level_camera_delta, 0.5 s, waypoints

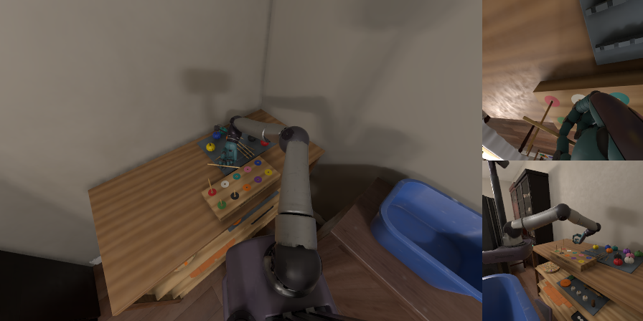R -101 608 465, -33 -4 -94, -1 100 -4, 0, tips 17 38 105, 19 53 108, 7 45 64, -10 42 57, -22 41 52. Base. Head -8 50. Camera 759, 0 77 64, 100 0 0

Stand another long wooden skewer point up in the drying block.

R491497485463542442500t500504498i501498498m500500500r500500500l500500500 B500500500
